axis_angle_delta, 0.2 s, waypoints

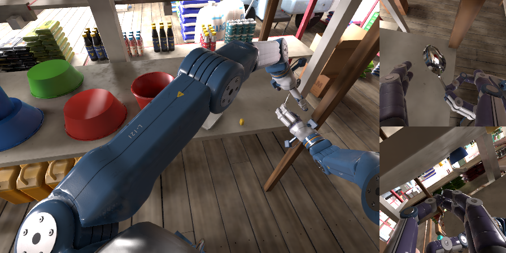R 770 70 800, 59 81 2, -72 51 47, 0, tips 0 -9 144, 12 7 146, -12 6 146. L 814 66 838, 46 -41 -79, -62 -78 4, 123, tips 0 71 147, 12 -68 148, -12 -68 148. Camera 139 47 1289, 53 40 -75, 59 -81 -1

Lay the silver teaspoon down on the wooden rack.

right position: 0.0 0.0 0.0; rotation: 0.57 -0.42 0.71 0.2; thumb: 0.0 1.0 -0.4; index: 0.0 -1.0 -0.4; middle: 0.0 -0.6 -0.3
left position: 0.0 0.0 0.0; gripper: 12.6; thumb: 0.0 0.3 -0.2; index: 0.0 -0.5 -0.2; middle: 0.0 -0.5 -0.2
